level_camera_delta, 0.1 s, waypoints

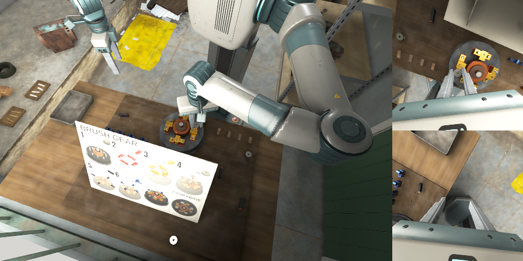R -318 593 592, 0 100 0, -9 0 100, 72. L 22 635 330, 0 100 -1, -97 0 -22, 24. Base. Camera 746, 3 90 43, 100 -3 0

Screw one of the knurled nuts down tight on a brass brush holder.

R499500500500500500500 L499500501501596499476 B500500500
